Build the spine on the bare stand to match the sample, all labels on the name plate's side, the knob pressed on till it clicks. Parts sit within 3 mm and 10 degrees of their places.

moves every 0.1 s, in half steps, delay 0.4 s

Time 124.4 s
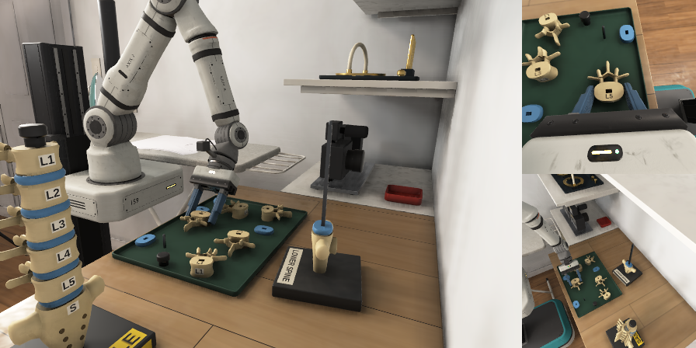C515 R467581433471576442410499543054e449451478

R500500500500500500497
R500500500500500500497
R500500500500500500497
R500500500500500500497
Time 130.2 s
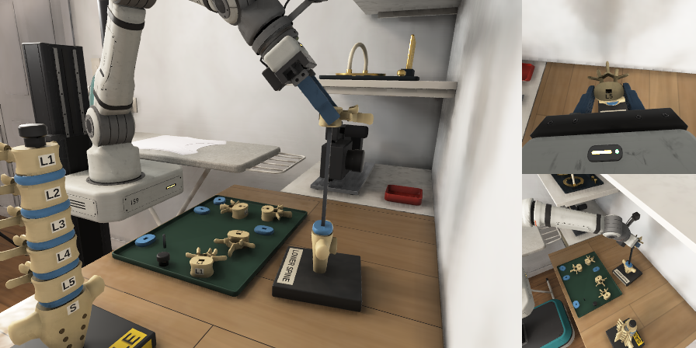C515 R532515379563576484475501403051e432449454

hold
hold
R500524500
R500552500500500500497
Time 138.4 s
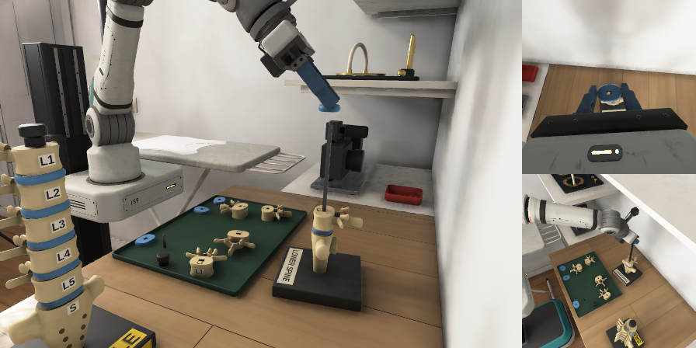C515 R531510380563576483474501404045e431448456

hold
R499502502
R499504502500502500500
R501506502
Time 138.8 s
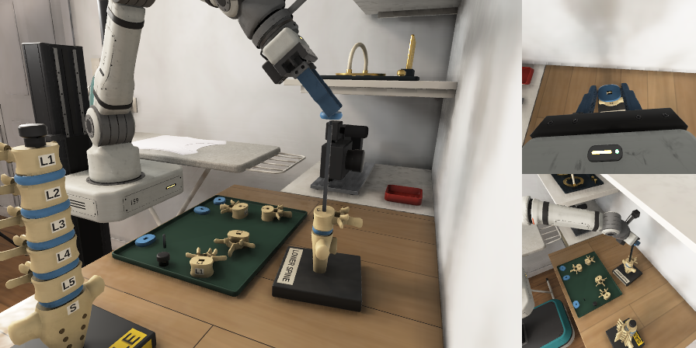C515 R531512379563576482472500404045e431448455

R500508500
R500510500
R500510500
R500510500
R500510500
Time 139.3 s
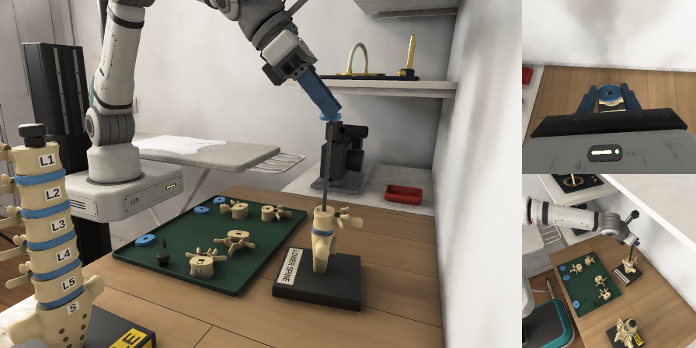C515 R531512379562576481471500404045e431448456

R500510500
R500508500
hold
hold
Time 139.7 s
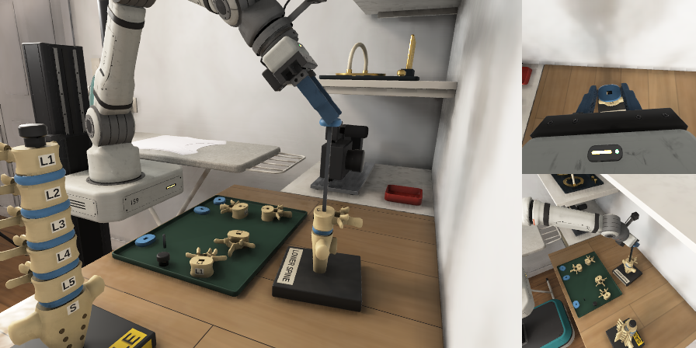C515 R531515379562576481471500404045e432448455

hold
R500520500
R500544500
R500570500
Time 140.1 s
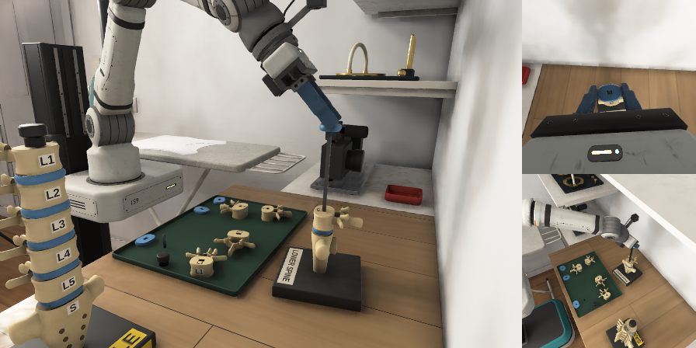C515 R531516379562576481471500404045e432449455

R500582500
R500590500
R500590500
R500578500
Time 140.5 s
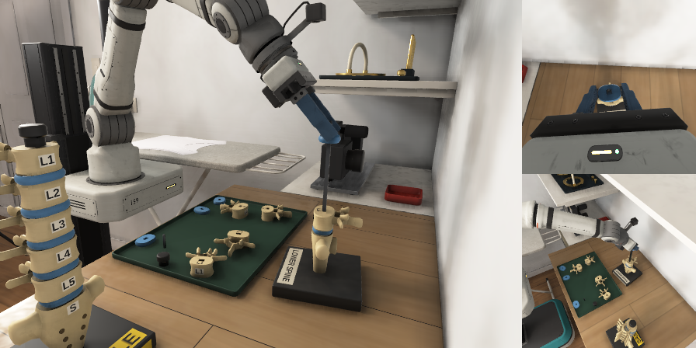C515 R531523379562576481471500404045e433449454

R500564500
R500544500
R500530500500500500511
R498512501
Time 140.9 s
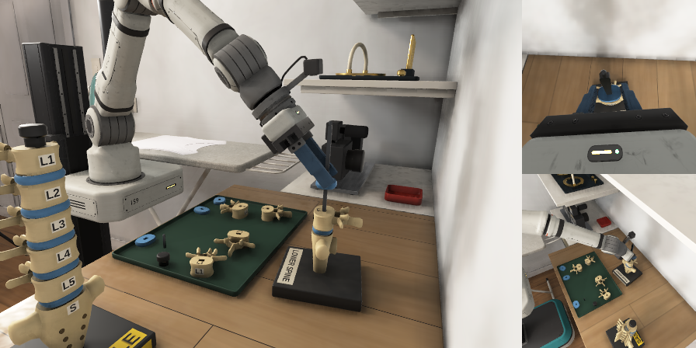C515 R531541379562576481471500404045e437453450

hold
R500500500
hold
hold
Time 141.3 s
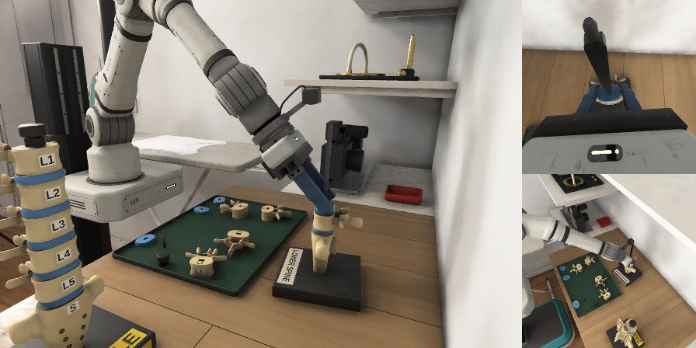C515 R531550379562576481471500404045e439457447

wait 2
R487484506
R474468510500500500532
R459456516500496500500
R453454524500490500500
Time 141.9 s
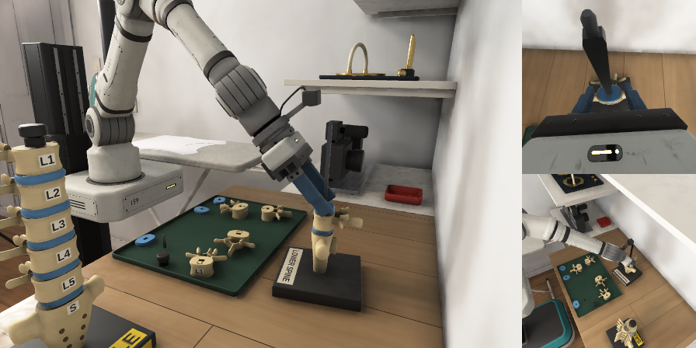C515 R531550379562576481471500404056e440457447

R447462547500478500500
R444476572500464500500
R440496594500454500500
R441510607502446499500
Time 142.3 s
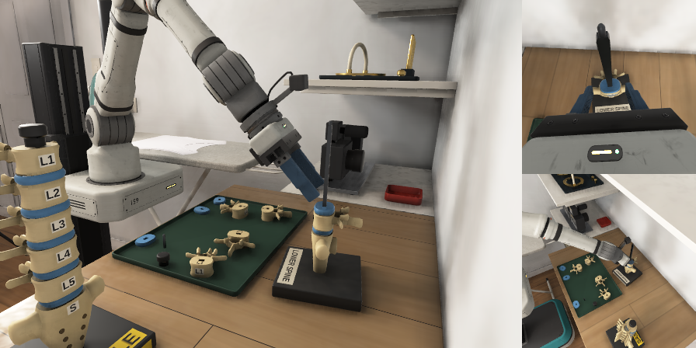C515 R525543381563576482473500404064e435453450

R443520612502440501500
R447528611501438502500
R448534609500438500500
R450538608502438499500
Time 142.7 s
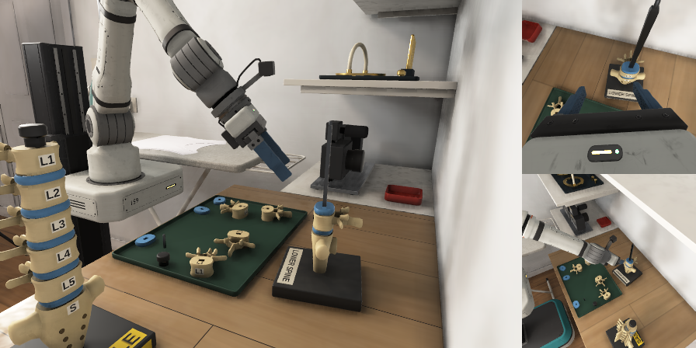C515 R513540397566575499500499400088e425445457

R451544606502438501500
R451552604501438502500
R451562604501440502500
R453568597501442502500
